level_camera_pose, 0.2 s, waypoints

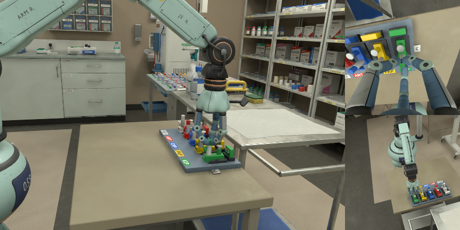R 119 294 765, -1 100 1, -40 0 -91, 8, tips 0 -12 146, 11 1 145, -7 10 146. Base. Camera 374, 1 28 96, 100 -4 0
R530573441499600501460500409008t500500500i500500500m500500500 B500500500

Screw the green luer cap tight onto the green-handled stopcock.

R530574441500600500437500423000t500512494i484501493m508482492
